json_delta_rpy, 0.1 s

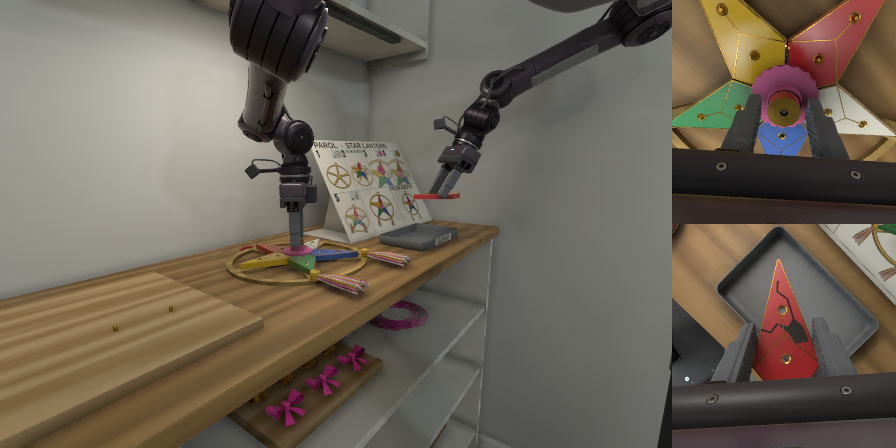R 452 -284 989, 24 44 -87, 88 -48 0, 47. L 534 87 911, 0 0 -100, 78 -62 0, 38. Base. Camera -99 456 1085, 79 -59 -19, -60 -80 -1

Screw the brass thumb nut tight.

{"right": {"grip": 0.34}, "left": {"grip": 0.00}}
